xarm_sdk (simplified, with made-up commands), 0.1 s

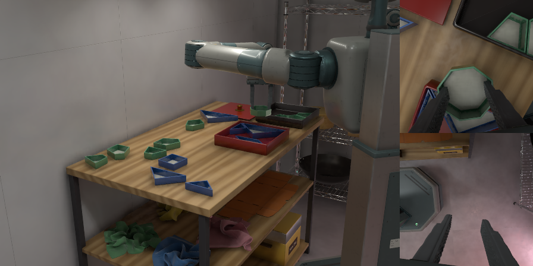R 421 -319 227, 0 0 -100, 55 -84 0, 52. L 538 202 96, -1 1 -100, -25 -97 -1, 63. Base. Camera -1235 878 637, 92 -21 -33, -22 -97 -1
right.set_servo_cartesian([421.0, -319.3, 227.5, -179.9, -0.1, 33.3])
right.set_gripper_position(347)
left.set_servo_cartesian([538.0, 202.0, 96.3, -179.7, 0.6, -14.3])
left.set_gripper_position(415)
base.move(0.0, 0.0, 0.0)

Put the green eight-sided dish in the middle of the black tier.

right.set_servo_cartesian([420.9, -319.6, 227.3, -179.8, -0.2, 33.3])
left.set_servo_cartesian([577.6, 141.4, 97.4, -179.7, 0.1, -8.3])
left.set_gripper_position(466)
